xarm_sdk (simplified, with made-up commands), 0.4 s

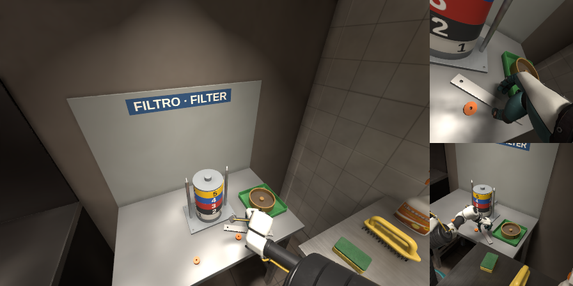R 314 -479 41, 0 0 -100, 70 -72 0, 43, tips 15 18 124, 24 76 126, 7 76 125, -10 40 66, -21 39 60. Base. Camera 59 -62 790, 66 -54 -52, -63 -78 0
arm.set_servo_cartesian([313.8, -479.1, 40.9, -179.9, -0.2, 44.3])
arm.set_gripper_position(378)
arm.move_thumb(15.1, 18.1, 124.5)
arm.move_index(23.9, 75.7, 125.7)
arm.move_middle(6.6, 75.7, 125.5)
arm.move_ring(-9.8, 40.1, 66.0)
arm.move_little(-21.1, 39.5, 59.5)
base.move(0.0, 0.0, 0.0)

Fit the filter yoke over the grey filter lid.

arm.set_servo_cartesian([315.1, -479.4, 34.1, -179.9, -0.2, 44.3])
arm.set_gripper_position(381)
arm.move_thumb(15.2, 18.2, 124.5)
arm.move_index(23.8, 76.0, 125.6)
arm.move_ring(-9.9, 40.1, 65.4)
arm.move_little(-21.8, 39.6, 59.1)
base.move(-0.1, -0.2, 0.0)
